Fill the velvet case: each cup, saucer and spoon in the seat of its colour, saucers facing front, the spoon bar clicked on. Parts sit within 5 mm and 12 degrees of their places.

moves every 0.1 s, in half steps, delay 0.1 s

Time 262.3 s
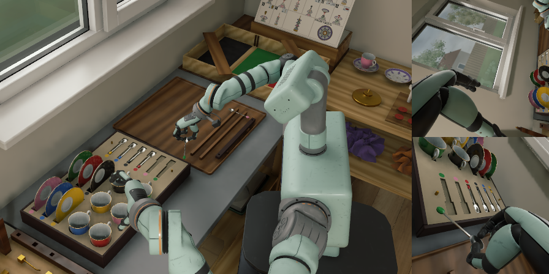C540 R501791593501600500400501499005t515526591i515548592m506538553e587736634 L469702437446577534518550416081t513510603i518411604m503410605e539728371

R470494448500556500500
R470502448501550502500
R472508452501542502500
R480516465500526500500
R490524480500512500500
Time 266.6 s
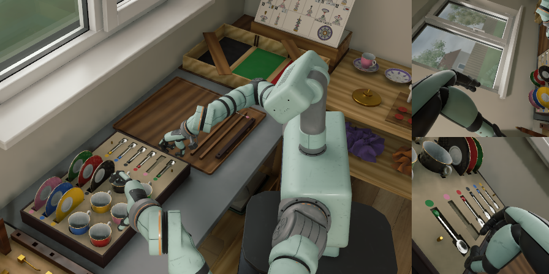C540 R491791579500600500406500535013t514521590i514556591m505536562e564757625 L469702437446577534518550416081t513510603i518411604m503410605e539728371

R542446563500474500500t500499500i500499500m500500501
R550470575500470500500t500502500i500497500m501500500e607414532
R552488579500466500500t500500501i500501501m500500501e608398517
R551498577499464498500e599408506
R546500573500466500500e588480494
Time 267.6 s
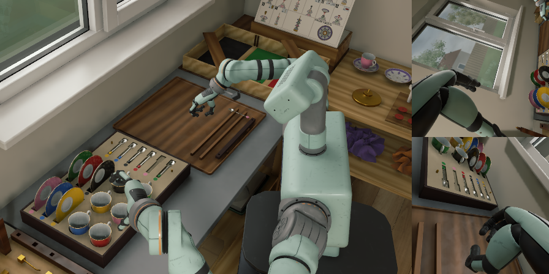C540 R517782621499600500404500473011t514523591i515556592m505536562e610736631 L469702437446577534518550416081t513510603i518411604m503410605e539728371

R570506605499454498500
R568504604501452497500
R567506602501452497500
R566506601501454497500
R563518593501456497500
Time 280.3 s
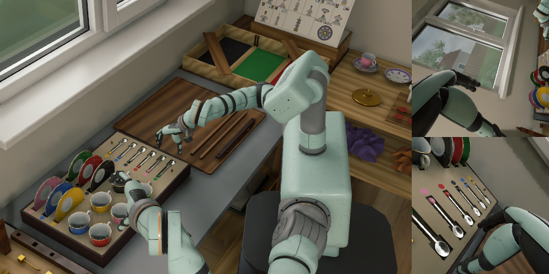C540 R490794588500600500407500538062t513503605i517576607m503579606e568760625 L469702437446577534518550416081t513510603i518411604m503410605e539728371

R541500524500444500500t499511500i501495499m500488500
R538500523500442500500t500513500i500490500m500488500
R537500524500440500500t500505500i500487500m500488500
R538500523499440498500t500503500i500488500m500495500
R538500523499442498500t500503500i500495500m500495500e533444508
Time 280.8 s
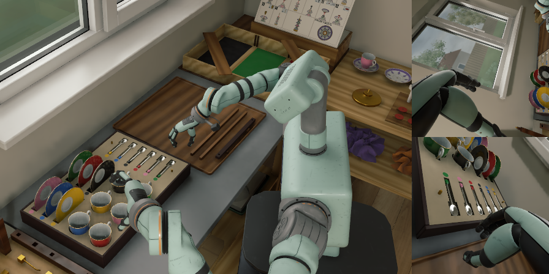C540 R501794594500600501401500483034t513517605i518564605m503562605e588744633 L469702437446577534518550416081t513510603i518411604m503410605e539728371

R535500523498444501500t500503500i500496500e528460504
R535500523498442501500t500500499i500499500m500499500e523484500
R538500523499442498500t500504499i500495499m500498499e518502498
R538500523499442498500t500501500i500499500m500499500e512518497
R537500522499440498500t500503500i500498500
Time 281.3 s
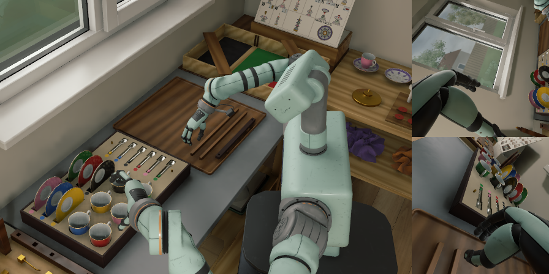C540 R511795601500600500425500434026t513520604i518557605m503559605e596735634 L469702437446577534518550416081t513510603i518411604m503410605e539728371

R537498522499440498500t500506499i500497499m500498499
R539500520499442498500t500500501i500501500m500501500
R539500520499442498500m500501500
R539500520499440498500t500497501
R539500520501440497500
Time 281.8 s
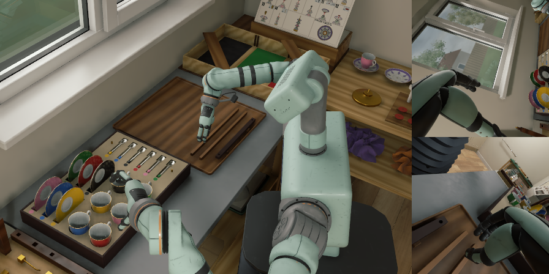C540 R520796607499600500471499404025t513521605i518558605m503558605e596739633 L469702437446577534518550416081t513510603i518411604m503410605e539728371

R539500520502440499500
R539500520502440499500
R540500522501442497500
R538500523501442497500
R539500520501440497500
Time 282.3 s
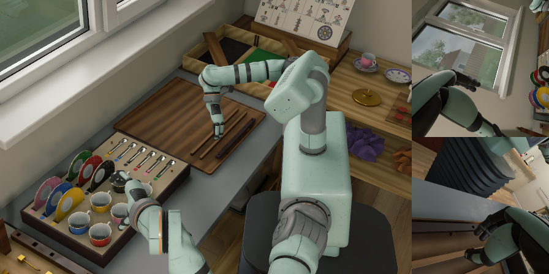C540 R530796613499600500526500403026t513520605i518558605m503559605e593738633 L469702437446577534518550416081t513510603i518411604m503410605e539728371

R539500520502440499500
R540500522502440499500
R544500524501440497500
R549502528501446497500
R552504531502454499500
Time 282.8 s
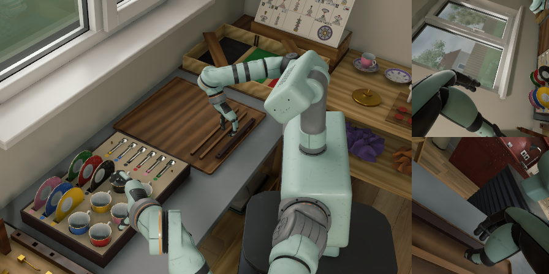C540 R541797619500600500573500432026t513520605i518558605m503559605e591735634 L469702437446577534518550416081t513510603i518411604m503410605e539728371

R548506527502470499500
R539508520500486500500
R522506512500494500500
hold
hold
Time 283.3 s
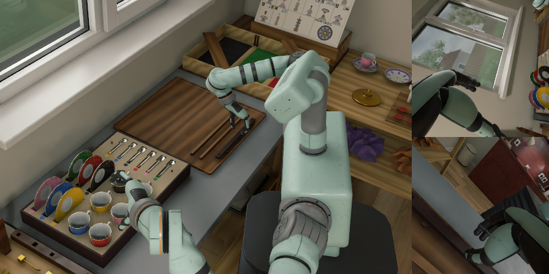C540 R550799625499600500585500447026t513520605i518558605m503559605e597733634 L469702437446577534518550416081t513510603i518411604m503410605e539728371

hold
hold
hold
R503496498
R503498498
hold
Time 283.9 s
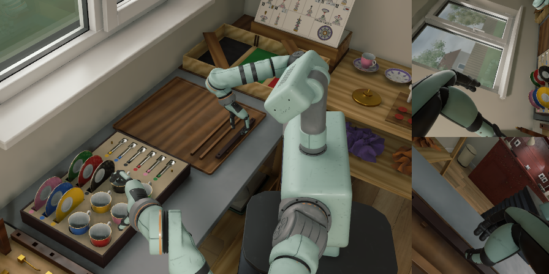C540 R550799625500600500585500447026t513520605i518558605m503559605e596733634 L469702437446577534518550416081t513510603i518411604m503410605e539728371

hold
hold
R498514497
R495530496
R496532498e495542496
R501528497
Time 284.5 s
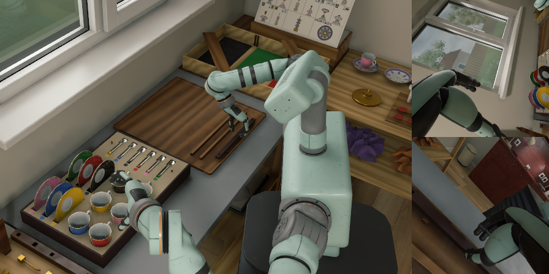C540 R549803625500600500585500447026t513520605i518558605m503559605e596736633 L469702437446577534518550416081t513510603i518411604m503410605e539728371

R503516498
hold
hold
Rt500504500i500498500m500498500
Rt500506500i500496500m500495500
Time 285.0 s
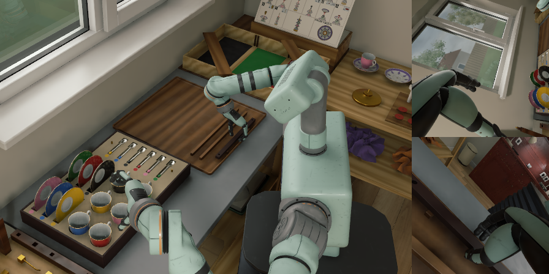C540 R549807624500600500585500447026t513520605i518558605m503559605e596741633 L469702437446577534518550416081t513510603i518411604m503410605e539728371

Rt500506500
Rt500506500i500496500m500495500
Rt500505500i500496500m500495500
Ri500496500m500495500
Rt500502499i500499500m500499500
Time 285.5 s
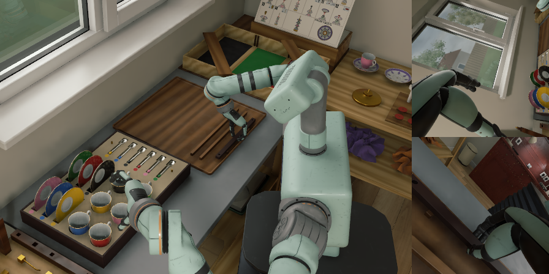C540 R549807624500600500585500447013t513527605i518553605m503552606e596741633 L469702437446577534518550416081t513510603i518411604m503410605e539728371

Rt500506498i500498499m500499499
Rt501511496i500496498m501498498
Rt501512496i500495498m501497498
Rt501510497
Rm500496499
hold
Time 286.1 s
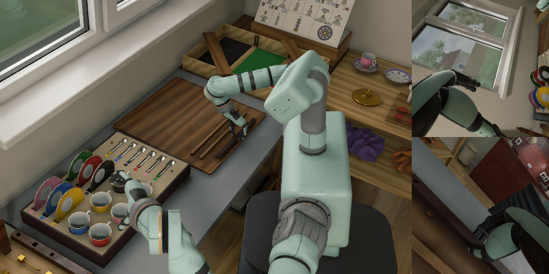C540 R549807624500600500585500447012t513529604i518553605m504553605e596741633 L469702437446577534518550416081t513510603i518411604m503410605e539728371

hold
R500480500
R493460497
R470450483500508500500
R444450471500520500500
R422460462500536500500
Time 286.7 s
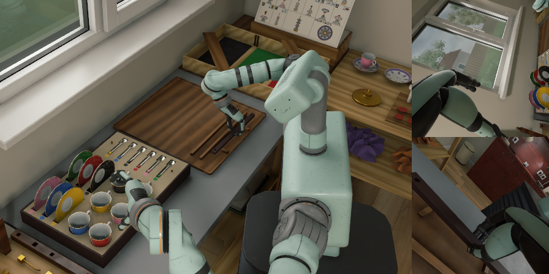C540 R544799622500600500583501444012t513529604i518553605m504553605e593736634 L469702437446577534518550416081t513510603i518411604m503410605e539728371

R407474454500550500500
R402482453498556501500
R404484452498558501500
R405484451498560501500
R406486453499560503500e451540486
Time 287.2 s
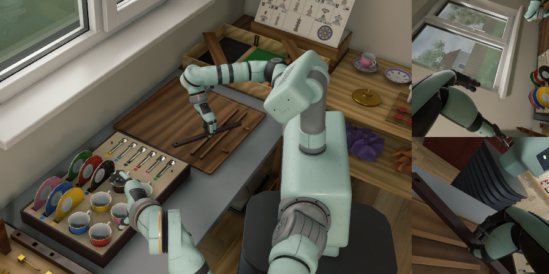C540 R519793610501600500547500412012t513529604i518553605m504553605e578740633 L469702437446577534518550416081t513510603i518411604m503410605e539728371

R404486452499560503500
R404486452499560503500
R404486452499560503500
R404486452499560503500
R404486452499560503500
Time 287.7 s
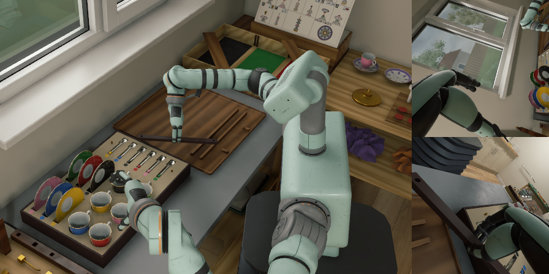C540 R492790596501600500493500400012t513529604i518553605m504553605e564748628 L469702437446577534518550416081t513510603i518411604m503410605e539728371

R404488452500558504500
R407496454500546504500
R418506460499534503500
R444518471499520503500
R473524484
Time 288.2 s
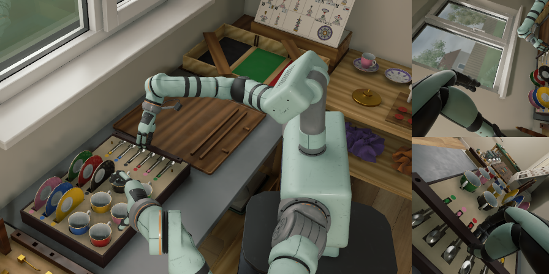C540 R468790584501600499452500412012t513529604i518553605m504553605e549752620 L469702437446577534518550416081t513510603i518411604m503410605e539728371

R491516494
Rm500495498
hold
hold
R500504500500500504500
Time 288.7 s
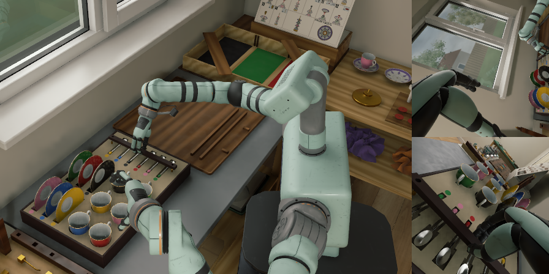C540 R466794583499600499451499413012t513529604i518553605m503553605e546755618 L469702437446577534518550416081t513510603i518411604m503410605e539728371

R497508499498500508500
R499510498
R502508499499500503500
R503504501
hold
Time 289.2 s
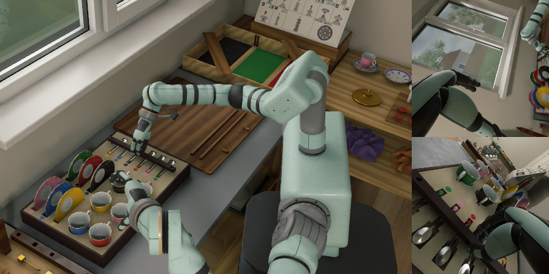C540 R465796583495600499451496413012t513529604i518553605m503553605e547757617 L469702437446577534518550416081t513510603i518411604m503410605e539728371

hold
hold
R502500499
hold
R502500496
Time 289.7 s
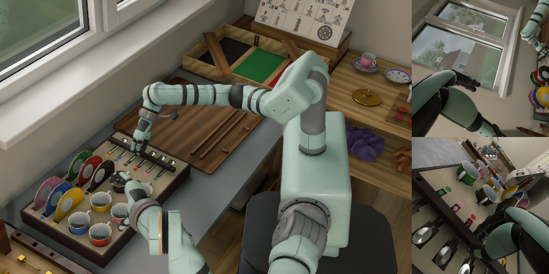C540 R465796583495600499451496413012t513529604i518553605m503553605e547757617 L469702437446577534518550416081t513510603i518411604m503410605e539728371

R501502494
hold
hold
R504496502
R505496504
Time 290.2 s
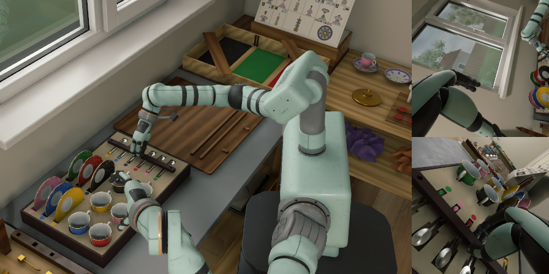C540 R465797582496600499451497413012t513529604i518553605m503553605e547758617 L469702437446577534518550416081t513510603i518411604m503410605e539728371

R505498504
R505500504
hold
hold
hold
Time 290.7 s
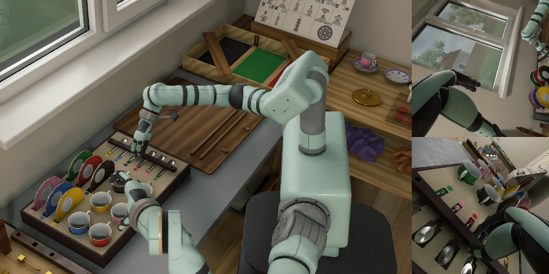C540 R465797583495600499451497413012t513529604i518553605m503553605e548758617 L469702437446577534518550416081t513510603i518411604m503410605e539728371

hold
R502498499
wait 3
R503498501t501518493i499489496m500492496
Rt503529486i499481492m501488494
R501500502t504536480i499476489m501486493
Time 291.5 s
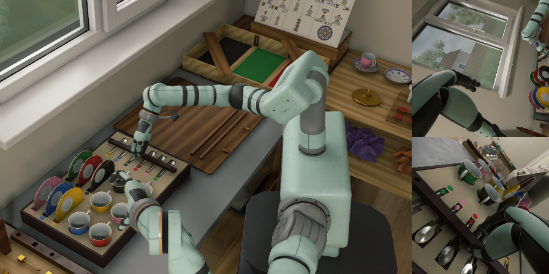C540 R465797583496600499451497413011t513529604i518552605m503552605e548758617 L469702437446577534518550416081t513510603i518411604m503410605e539728371

R501504502m501486493
R502506499
R503506501
R503508501t505535480
R503512501
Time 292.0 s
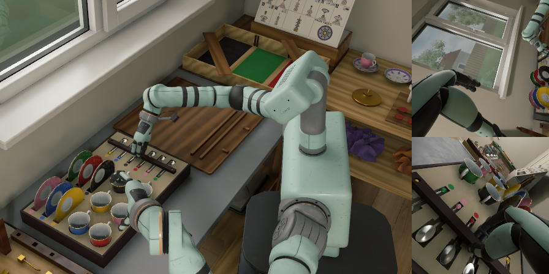C540 R465798583495600498451496413010t513530604i516552605m504552605e548758617 L469702437446577534518550416081t513510603i518411604m503410605e539728371

R501516502
R501520502
R501522502
R501524502t506536479m500488495
hold
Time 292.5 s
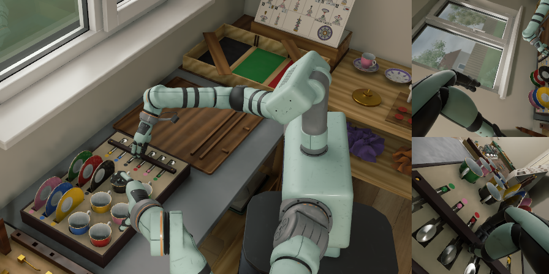C540 R465799583495600498451496413010t513530604i516551604m504552604e548759616 L470702436446577534518550416081t513510603i518411604m503410605e539728371

hold
R501514502
R501504502
R501496502
R503490501
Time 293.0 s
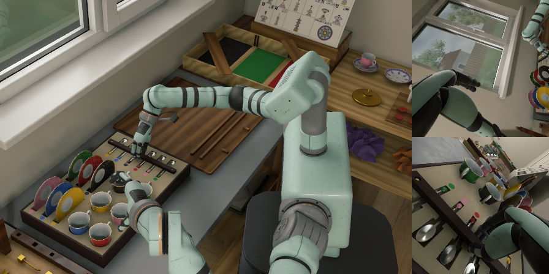C540 R465799583495600499451497413010t513530604i516552604m504552604e547759617 L469702437446577534518550416081t513510603i518411604m503410605e539728371

R503490501
hold
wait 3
R503494501
R503496501t503528486i500482493m500490496
Rt501510497i500494498m500496499
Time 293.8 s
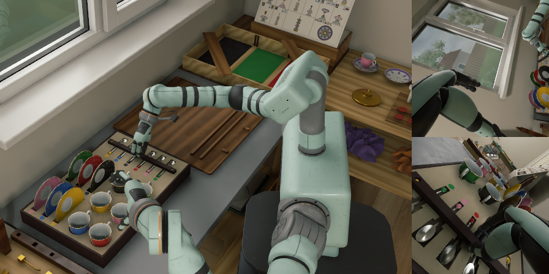C540 R465799583496600499451497413010t513530604i516552605m504552605e548758617 L469702437446577534518550416081t513510603i518411604m503410605e539728371

Rt500499500i500501500m500501500
Rt500499500i501501500m500501500
Rt500498500i500501500m500502500
Rt500498500i500502500m500502500
Rt500493500i500505500m500505500
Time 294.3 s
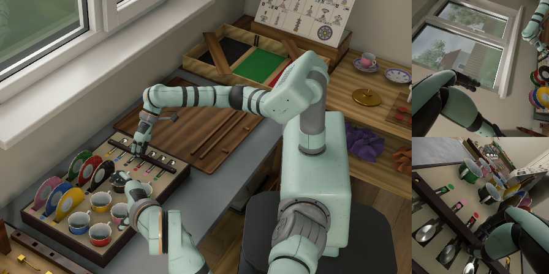C540 R465798583495600499451496413015t513527605i516554605m504555606e548758617 L469702437446577534518550416081t513510603i518411604m503410605e539728371

Rt500492500i501507500m500506500
Rt500494500i501505500m499503500
Ri501501500m499500500
R502496499i501498500
R502480499
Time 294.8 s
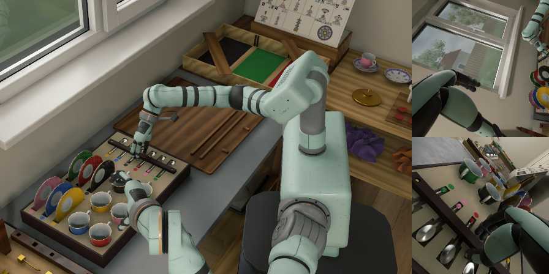C540 R465798583495600499451497413028t513520605i517561605m504560606e548758617 L469702437446577534518550416081t513510603i518411604m503410605e539728371

R504460500t500497500i500501500m500502500
R510442496t500492500i500508500m500508500
R520432490t500489500i500511500m500511500
R542428476
R562426463t500495500
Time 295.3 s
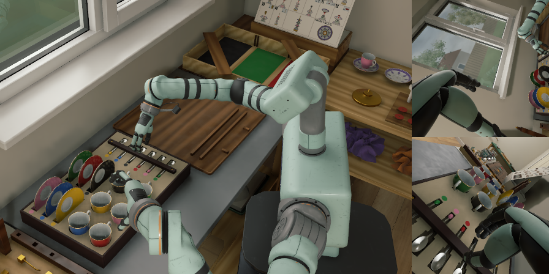C540 R467787582495600499451497413039t513514605i518565605m503565606e549753620 L469702437446577534518550416081t513510603i518411604m503410605e539728371

R575424458
R578426455
R573432459
R564440462
R548456472
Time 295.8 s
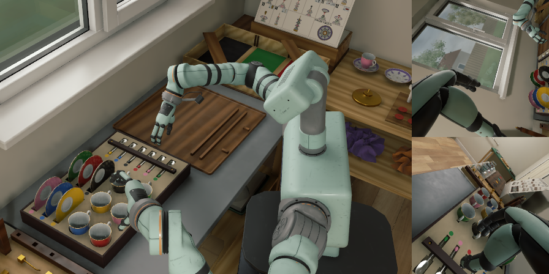C540 R486768571495600499451497413049t513509605i518570605m503570606e559740628 L469702437446577534518550416081t513510603i518411604m503410605e539728371

R532468483
R516482492
hold
hold
hold
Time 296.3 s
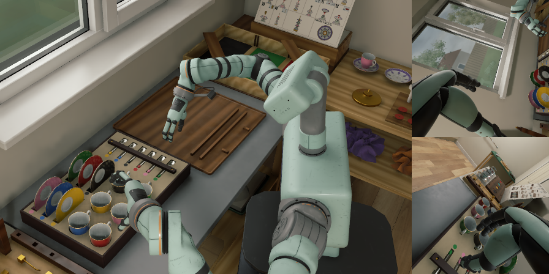C540 R493761567495600499451497413049t513509605i518570605m503570606e562735630 L469702437446577534518550416081t513510603i518411604m503410605e539728371

hold
hold
hold
hold
hold
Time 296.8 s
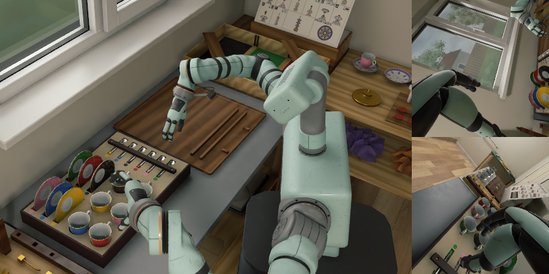C540 R493761567495600499451497413049t513509605i518570605m503570606e562735630 L469702437446577534518550416081t513510603i518411604m503410605e539728371

hold
hold
hold
hold
hold
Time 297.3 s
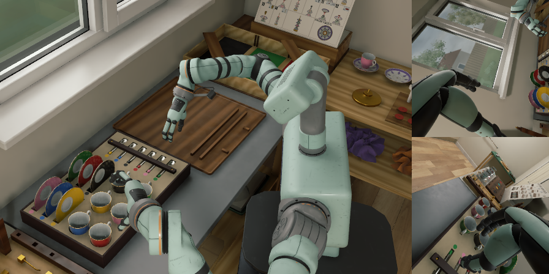C540 R493761567495600499451497413049t513509605i518570605m503570606e562735630 L469702437446577534518550416081t513510603i518411604m503410605e539728371

done
